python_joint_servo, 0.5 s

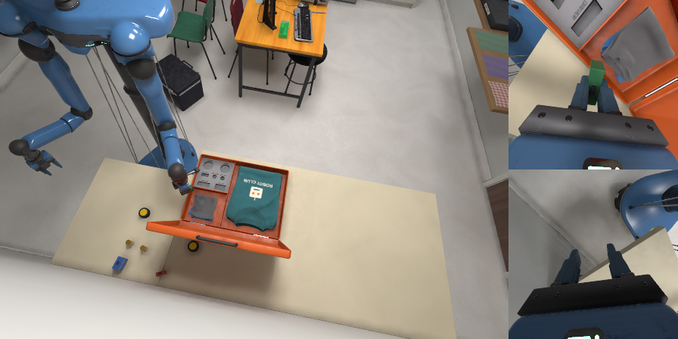R joints 17 0 111 0 -112 -77, 413 -318 139, 0 0 -100, -87 50 0, 50. L joints 30 0 109 1 -109 -84, 382 390 127, 0 -1 -100, 81 59 0, 21. Torso joints 779. Base. Camera 794 766 1377, -43 -3 -90, -18 98 5
right.servo_j([0.296, 0.007, 1.940, -0.004, -1.947, -1.346])
right.gripper.move(0.050)
left.servo_j([0.529, -0.001, 1.909, 0.009, -1.910, -1.465])
left.gripper.move(0.021)
torso.move(0.779)
base.move(0.000, 0.000, 0.000)

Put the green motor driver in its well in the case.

left.servo_j([0.722, -0.067, 1.959, 0.002, -1.893, -1.981])
left.gripper.move(0.000)
